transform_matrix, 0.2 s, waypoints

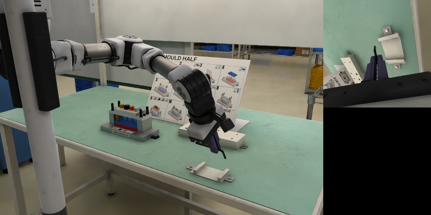R 491 -398 83, 44 -15 -88, -84 27 -47, 4. Base. Camera -283 -599 452, 86 41 -30, 42 -91 -2
matrix: -0.303 -0.843 0.443 0.491 -0.953 0.265 -0.147 -0.398 0.007 -0.467 -0.884 0.083; gripper: 0.004
base: 0.000 0.000 0.000

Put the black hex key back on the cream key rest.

matrix: -0.185 -0.855 0.485 0.478 -0.983 0.158 -0.096 -0.407 0.005 -0.495 -0.869 0.065
